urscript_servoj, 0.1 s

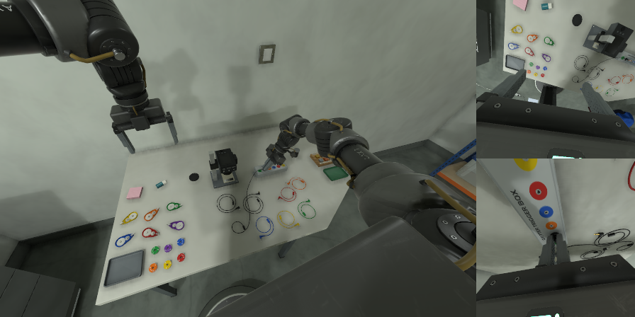R joints 72 35 -105 37 -56 37 16, 612 -396 50, 5 46 -89, -99 11 0, 6. L joints 122 1 -112 76 -78 36 163, 562 52 409, 0 0 -100, 0 -100 0, 110. Torso joints 790. Camera 125 -32 727, 64 -27 -72, -39 -92 0
servoj([1.2627, 0.6115, -1.8321, 0.6458, -0.9692, 0.6497, 0.2796]) # right
rq_move(241) # right
servoj([2.1207, 0.0195, -1.9554, 1.3272, -1.3537, 0.6214, 2.8391]) # left
rq_move(0) # left
set_torso([0.790])

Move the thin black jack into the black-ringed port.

servoj([1.2639, 0.6101, -1.8350, 0.6425, -0.9697, 0.6539, 0.2787]) # right
rq_move(213) # right
servoj([2.1203, 0.0198, -1.9552, 1.3280, -1.3533, 0.6206, 2.8397]) # left
